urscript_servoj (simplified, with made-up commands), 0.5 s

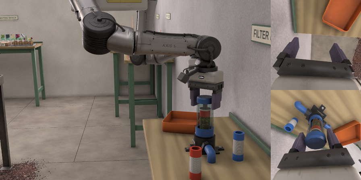R joints 50 24 -67 75 54 -84 -45, 560 -144 156, 0 0 -100, -100 -1 0, 63. L joints -14 -1 -3 122 11 -89 131, 352 173 142, 31 -24 -92, -78 -61 -10, 94. Torso joints 542. Camera 1117 -1081 445, -66 72 -22, 74 67 -2
right: servoj([0.8658, 0.4143, -1.1769, 1.3167, 0.9386, -1.4685, -0.7795])
right: rq_move(85)
left: servoj([-0.2442, -0.0156, -0.0510, 2.1304, 0.2006, -1.5550, 2.2863])
left: rq_move(0)
set_torso([0.542])

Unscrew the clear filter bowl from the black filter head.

right: servoj([0.7628, 0.3624, -0.9823, 1.3149, 0.7983, -1.5627, 0.2532])
